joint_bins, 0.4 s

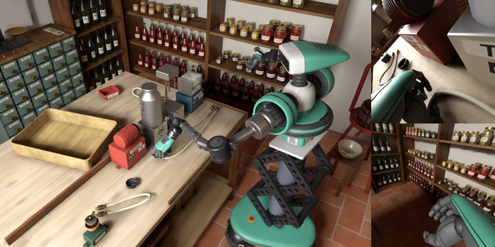R joints 31 65 -13 134 32 -89 99, 509 -294 228, 48 25 -84, 63 -77 13, 31, tips 15 24 124, 21 70 126, 4 70 125, -12 70 122, -27 73 109. L joints 44 71 -50 94 37 -85 99, 486 513 5, 0 1 -100, -25 -97 -1, 20, tips 17 -23 106, 17 -71 108, 7 -44 74, -10 -40 66, -21 -39 60. Torso joints 247. Base. Camera -454 1322 1192, 54 -57 -61, -73 -69 0

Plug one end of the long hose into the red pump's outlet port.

128 128 128 128 128 128 128 82 128 128 128 128 128 128 128 128 128 128 128 128 128 128 128 126 126 127 125 126 131 129 52 128 128 128 128 128 128 128 128 128 128 128 128 128 128 128 128 128 128 128
